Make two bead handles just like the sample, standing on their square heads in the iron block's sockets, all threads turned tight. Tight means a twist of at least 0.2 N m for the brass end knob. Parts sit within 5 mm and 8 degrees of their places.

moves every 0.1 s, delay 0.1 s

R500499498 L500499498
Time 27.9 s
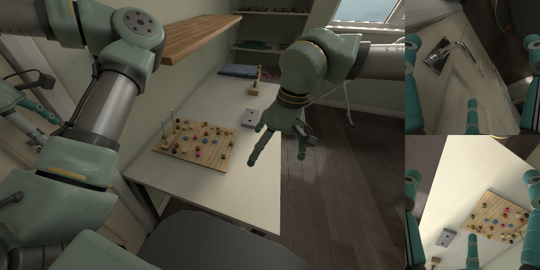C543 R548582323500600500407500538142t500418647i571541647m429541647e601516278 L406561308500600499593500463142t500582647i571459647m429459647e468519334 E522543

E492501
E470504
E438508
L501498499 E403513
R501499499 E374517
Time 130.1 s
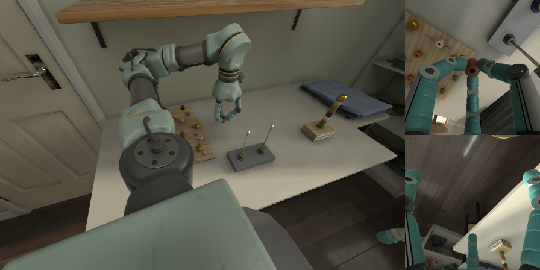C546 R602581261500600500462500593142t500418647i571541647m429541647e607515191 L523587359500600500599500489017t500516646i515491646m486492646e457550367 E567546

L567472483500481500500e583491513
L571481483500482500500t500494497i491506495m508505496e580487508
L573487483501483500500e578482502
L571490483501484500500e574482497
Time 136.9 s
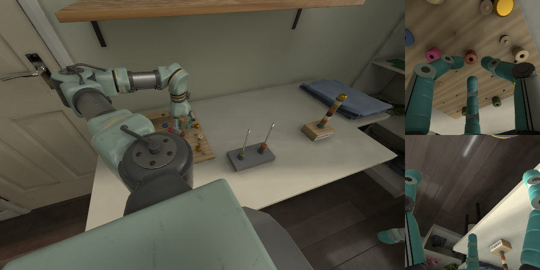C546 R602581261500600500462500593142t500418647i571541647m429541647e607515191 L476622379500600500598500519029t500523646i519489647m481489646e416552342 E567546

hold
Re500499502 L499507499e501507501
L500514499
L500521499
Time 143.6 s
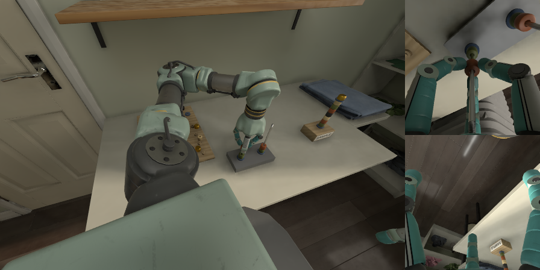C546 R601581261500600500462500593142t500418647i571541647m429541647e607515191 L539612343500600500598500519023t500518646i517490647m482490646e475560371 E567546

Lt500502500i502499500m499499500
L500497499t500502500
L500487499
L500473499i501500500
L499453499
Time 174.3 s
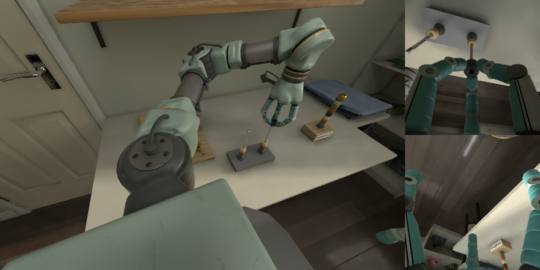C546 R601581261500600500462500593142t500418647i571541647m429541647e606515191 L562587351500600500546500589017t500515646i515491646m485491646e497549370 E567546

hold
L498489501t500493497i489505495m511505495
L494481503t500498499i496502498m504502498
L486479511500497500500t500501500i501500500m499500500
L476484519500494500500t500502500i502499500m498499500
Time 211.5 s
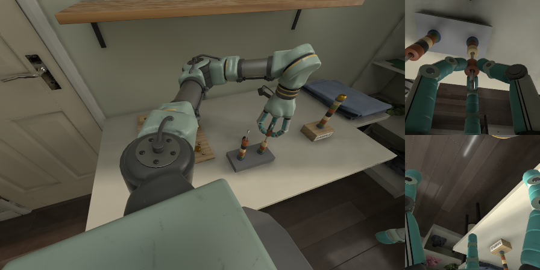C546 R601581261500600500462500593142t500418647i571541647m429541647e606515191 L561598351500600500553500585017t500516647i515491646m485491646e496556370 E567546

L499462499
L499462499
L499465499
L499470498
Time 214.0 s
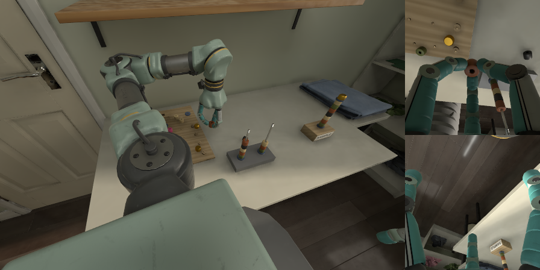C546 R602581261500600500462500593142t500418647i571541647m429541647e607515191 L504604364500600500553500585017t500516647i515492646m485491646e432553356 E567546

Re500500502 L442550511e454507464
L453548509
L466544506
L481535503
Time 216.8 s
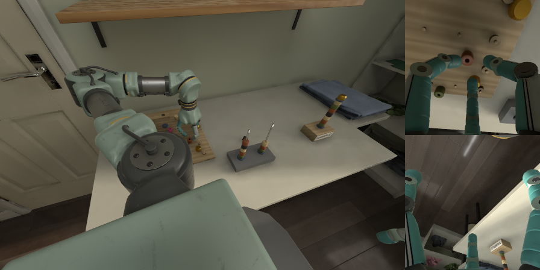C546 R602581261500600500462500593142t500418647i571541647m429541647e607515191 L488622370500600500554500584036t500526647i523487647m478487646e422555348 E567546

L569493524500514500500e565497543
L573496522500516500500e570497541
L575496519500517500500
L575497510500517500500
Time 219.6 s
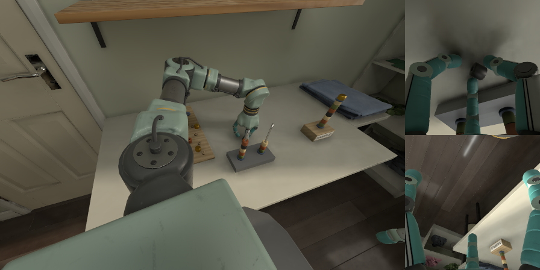C546 R601581261500600500462500593142t500418647i571541647m429541647e606515191 L548633374500600500592500540036t500526647i523487647m477487646e479556371 E567546

Lt500487500
Lt500496499m507504500
Lt500497497i498501498m504504497
Lt500495496i496502496m508508494
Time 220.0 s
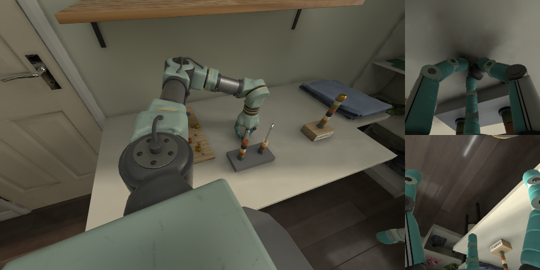C546 R601581261500600500462500593142t500418647i571541647m429541647e606515191 L548633374500600500592500540020t500518648i513492647m483488648e479556371 E567546

L499497500t500493496
L500487499t500491497i496503498m508508496
L500475499i497502499
L500468499501500502500m507509496
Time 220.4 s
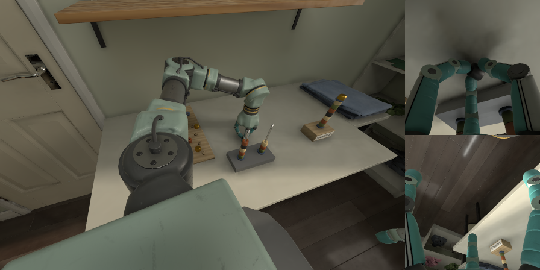C546 R601581261499600500462500593142t500418647i571541647m429541647e606515191 L548632374500600500592500540016t500517647i509495643m484488647e479556371 E567546

L499468499502499504500
L498472500503499507500
L497477502504498509500t500493497i499500500m507511495
L494483505505498511500
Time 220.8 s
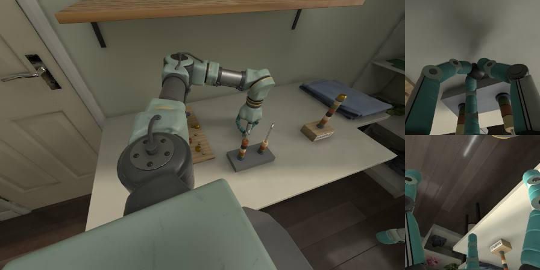C546 R601581261500600500462500593142t500418647i571541647m429541647e606515191 L547623375496600502591503540016t500517647i509495643m484488647e480554371 E567546

L492488508505498511500
L490493510505497511500
L490496510505497511500
L489497510505497511500
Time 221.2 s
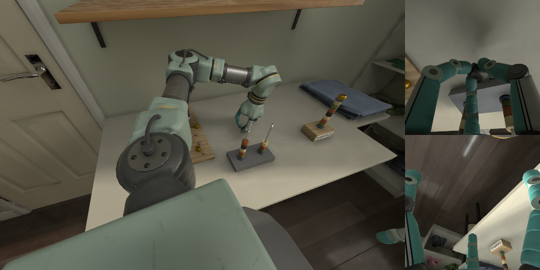C546 R601581261500600500462500593142t500418647i571541647m429541647e606515191 L544620378483598507589512543016t500517647i508495643m483488647e484551371 E567546

L490498510505497511500
L490498510505498511500
L490498511506498511500
L490499510506498511500i499499499m506511495
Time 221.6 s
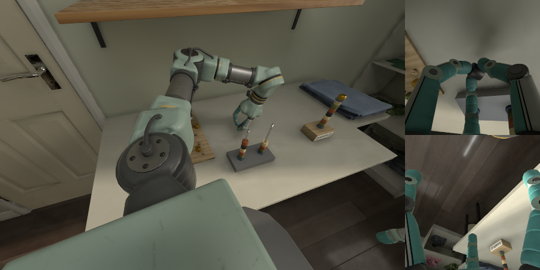C546 R601581261500600500462500593142t500418647i571541647m429541647e606515191 L541620381472595511586520546016t500517647i508495643m483488647e488550371 E567546

L490499510506498511500
L490499510506497511500
L490498510506497511500i500501500m508510495
L490498510506498511500
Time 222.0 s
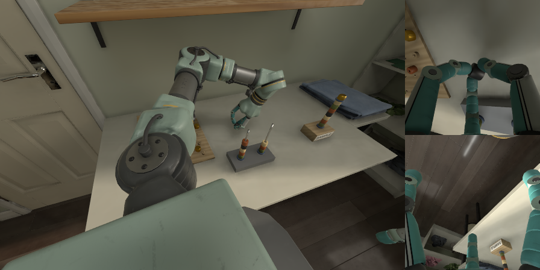C546 R601581261500600500462500593142t500418647i571541647m429541647e606515191 L538620384462591515583526549016t500517647i508494643m482489647e491549371 E567546

L490498509506498511500
L490499509506498511500
L490499509506498511500
L490499509506498511500
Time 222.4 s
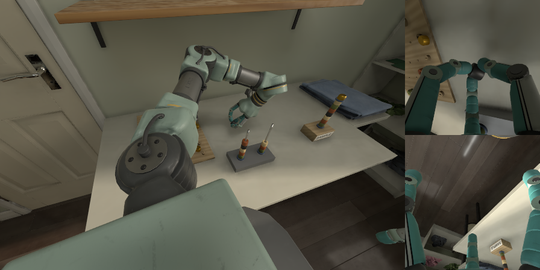C546 R601581261500600500462500593142t500418647i571541647m429541647e606515191 L535620388452586519578532553016t500517647i508495643m482489647e496548370 E567546

L490499509506498511500
L490499510507498510500
L490499510507498510500
L490499510507498510500
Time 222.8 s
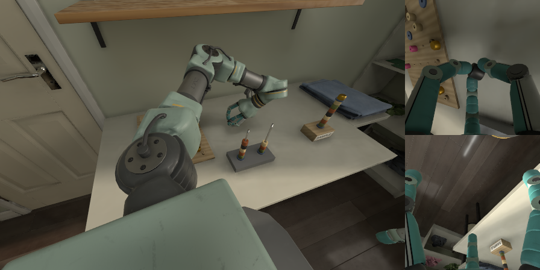C546 R601581261500600500462500593142t500418647i571541647m429541647e606515191 L532620391442578523573537557016t500517647i508495643m482489647e500547369 E567546

L490499509506498511500
L490499509506498511500
L490499509506498511500
L490499510507498510500
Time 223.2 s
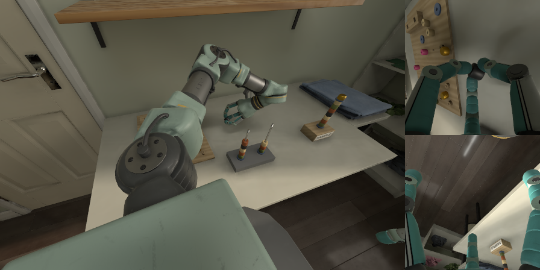C546 R601581261500600500462500593142t500418647i571541647m429541647e606515191 L529620394434570527568541561016t500517647i508495643m482489647e505547368 E567546

L489499510507498510500
L489499510507499510500
L489499510507499510500
L489499510506499510500
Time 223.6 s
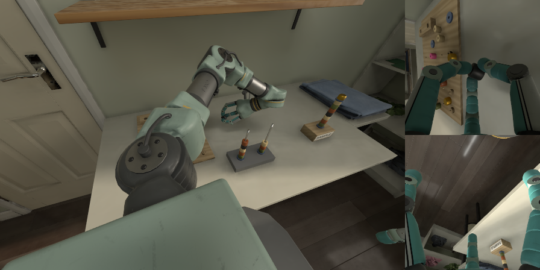C546 R601581261500600500462500593142t500418647i571541647m429541647e606515191 L525620398425559530561544566016t500517647i508495643m482489647e510548367 E567546

L489499511507498510500
L488499511507498510500
L488499512507499511500
L488499512507499510500
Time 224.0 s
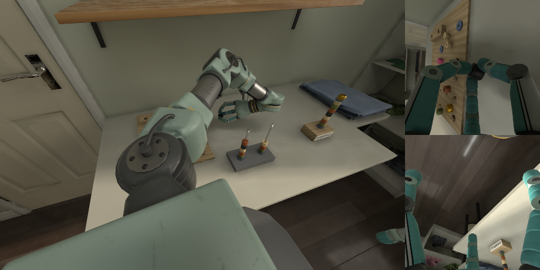C546 R601581261500600500462500593142t500418647i571541647m429541647e606515191 L522620402419549533555546570016t500517647i508495643m482489647e514550365 E567546

L487499512506499510500
L486500514506499509500
L484502515505500507500
L486511514
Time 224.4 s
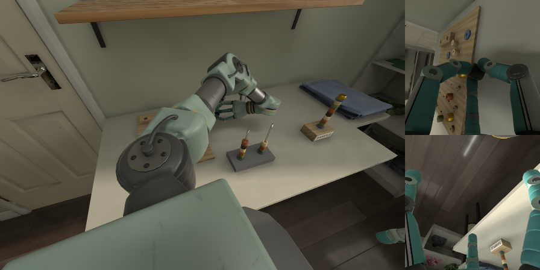C546 R601581261500600500462500593142t500418647i571541647m429541647e606515191 L518620407414538534550547573016t500517647i508495643m482489647e517553364 E567546

L488521510502500502500
L492525506
L496524502
L498519500
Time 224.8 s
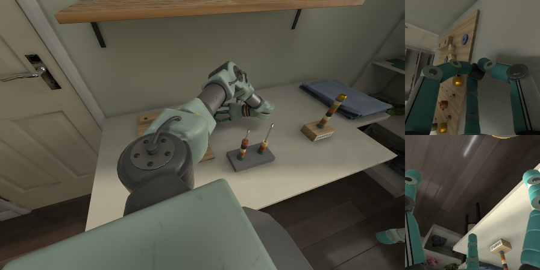C546 R601581261500600500462500593142t500418647i571541647m429541647e606515191 L515626409413536535549546574016t500517647i508495643m482489647e517558364 E567546

L499514499
L499509499
hold
hold
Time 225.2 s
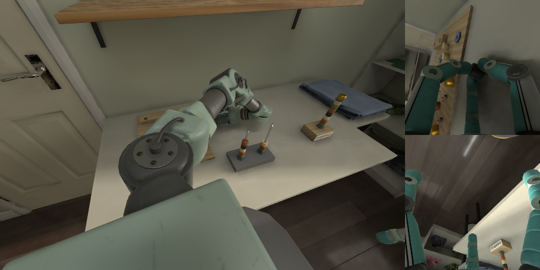C546 R601581261500600500462500593142t500418647i571541647m429541647e606515191 L515631410413536535549546574016t500517647i508495643m482489647e518563363 E567546

hold
hold
Lt500495498m507507496
Lt500498499m502502499
Lt500501500i501500500m499500500
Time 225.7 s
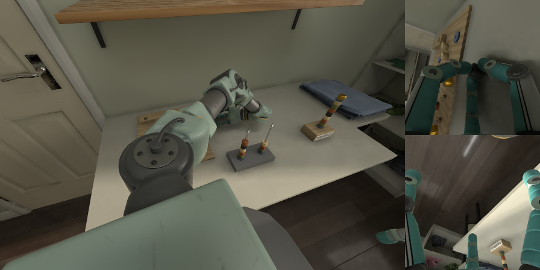C546 R601581261500600500462500593142t500418647i571541647m429541647e606515191 L515631410414536535549546574016t500517647i508495643m482489647e518563363 E567546

Lt500502500i502499500m498499500
Lt500503500i503498500m497499500
Lt500504500i504497501m496498500
Lt500507499i510494502m495498499
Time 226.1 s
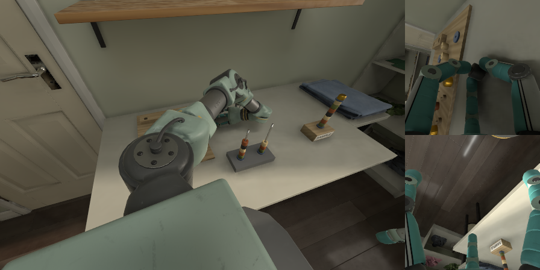C546 R601581261500600500462500593142t500418647i571541647m429541647e606515191 L515631410414536535549546574020t500520647i510494643m480487647e518563363 E567546

Li510494503m498500500
Li509496503
Lt500501500i505498502
L500497498i503499501
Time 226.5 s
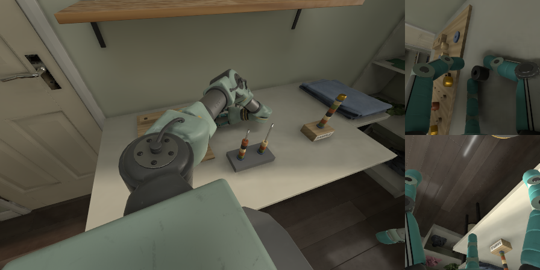C546 R601581261500600500462500593142t500418647i571541647m429541647e606515191 L515631410414536535549546574035t500527646i520488646m477486647e518563363 E567546

L505493496
L510488494499500499500i501499500
L511486494497500493500
L509486494494500486500
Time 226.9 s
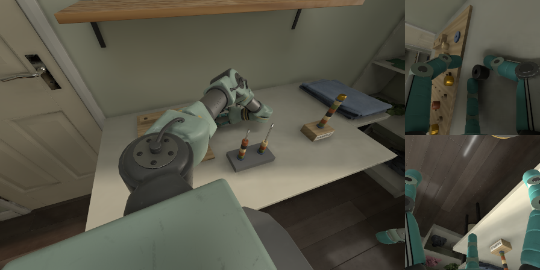C546 R601581261500600500462500593142t500418647i571541647m429541647e606515191 L517630409414537535550546573037t500527646i522487647m477487647e519561363 E567546

L506487495492500481500
L505488496491500478500
L503489497491500477500
L502489498491500476500e454488513
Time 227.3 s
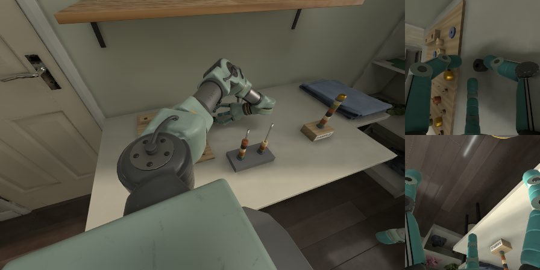C546 R601581261500600500462500593142t500418647i571541647m429541647e606515191 L519627408422555531558542570037t500527646i523487647m477487647e509554367 E567546

L499489499491500476500
L496489501491500476500
L493490502490500476500
L492491502490500476500
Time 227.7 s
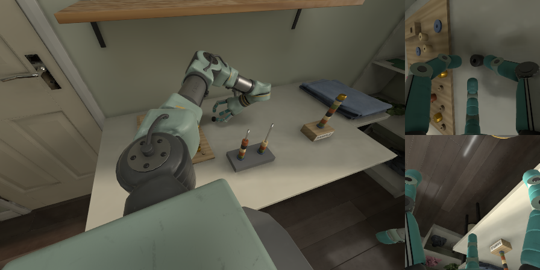C546 R601581261499600500462500593142t500418647i571541647m429541647e606515191 L520625408436572526566535567037t500527646i523487647m477487647e497552370 E567546

L491492502490500476500
L491493502491500476500
L490493503491500476500
L490494503491500476500
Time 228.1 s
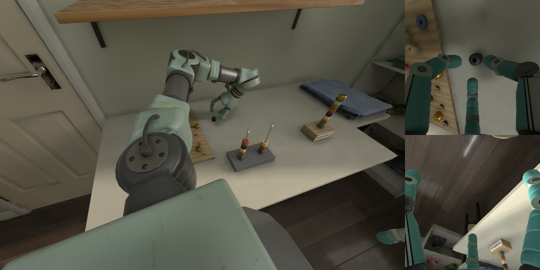C546 R601581261500600500462500593142t500418647i571541647m429541647e606515191 L518624408456588517573524564037t500527646i523487647m477487647e481551371 E567546

L489495503491499476500
L490497502491500476500
L490500502491500476500
L492502502491500477500
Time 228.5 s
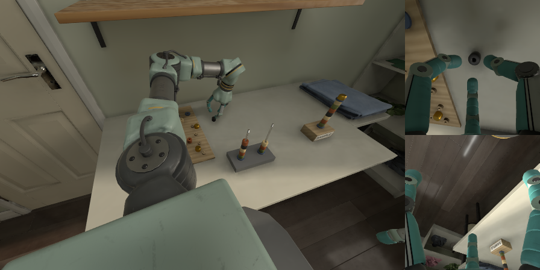C546 R601581261500600500462500593142t500418647i571541647m429541647e607515191 L516623409482598507578510562037t500527646i523487647m477487647e464553369 E567546

L494502501493500483500
hold
hold
hold
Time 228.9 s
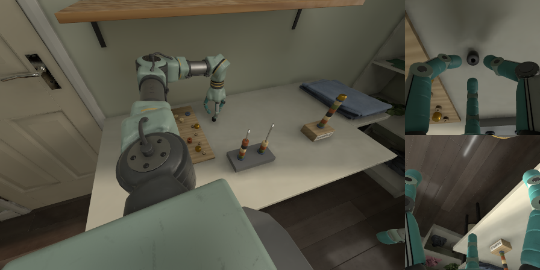C546 R602581261500600500462500593142t500418647i571541647m429541647e607515191 L515624410499600500579500561037t500527646i523487647m477487647e459554368 E567546

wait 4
L499498499
hold
hold
L499506498i499501500m502501499
L499514498t500496499i494503498m507504498
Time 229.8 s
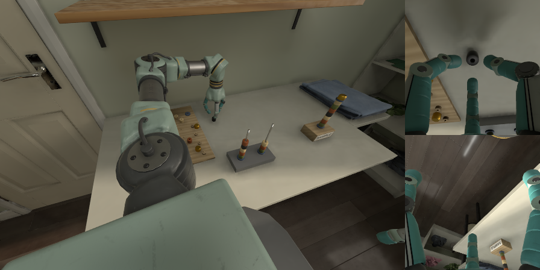C546 R602581261500600500462500593142t500418647i571541647m429541647e607515191 L514624410500600500579500562037t500527646i523487647m477487647e458554368 E567546

L499521498t500497500i497502500m503502500
L499521498i497502499m503502499
L499515499t500494498i493504497m507504497
Lt500499500i499501500m501501500
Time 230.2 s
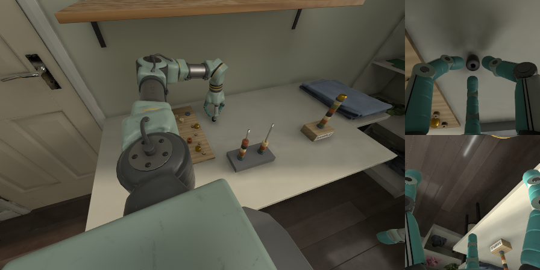C546 R602581261500600500462500593142t500418647i571541647m429541647e607515191 L514630410500600500579500562029t500524646i519489646m481489646e459554368 E567546

L500503499t500496499i496503499m505503499
Lt500499501i501500502m500500502
L500499498t500492501i499501501m502501501
Lt500501500i500499500m500499500
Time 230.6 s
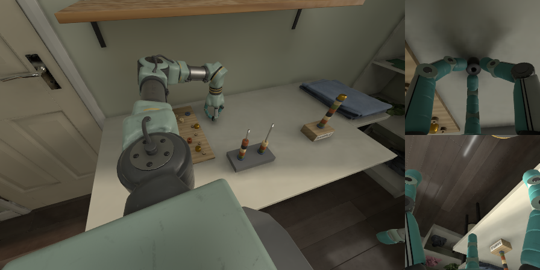C546 R602581261500600500462500593142t500418647i571541647m429541647e607515191 L514632410500600500579500562021t500520646i516491645m485492645e460555368 E567546

Lt500498498i494503497m506504496
Lt500495496i489506494m512507493
Lt500492496i489506494
L499496499i491505495m509505495
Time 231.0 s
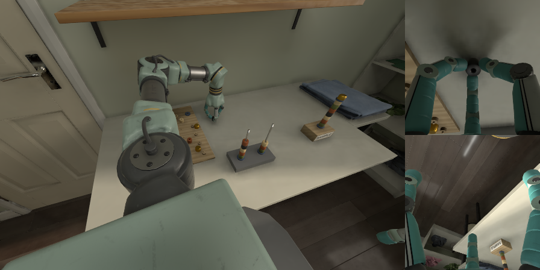C546 R602581261500600500462500593142t500418647i571541647m429541647e607515191 L514632409500600500579500562018t500519645i514492645m486492645e460555368 E567546

L500489499i492505496
L501480498m508506496
L504468493
L509460486
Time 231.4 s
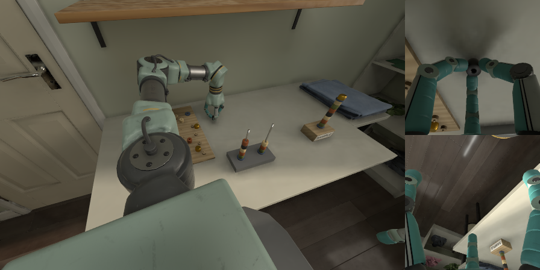C546 R602581261500600500462500593142t500418647i571541647m429541647e607515191 L514629409500600500579500562017t500519645i514492644m487492645e459554368 E567546

L519456474t500494497i494503497m506505496
L528457462t500496498i496502498m504504497
L535458454i495503498m505505497
L539460449t500495498
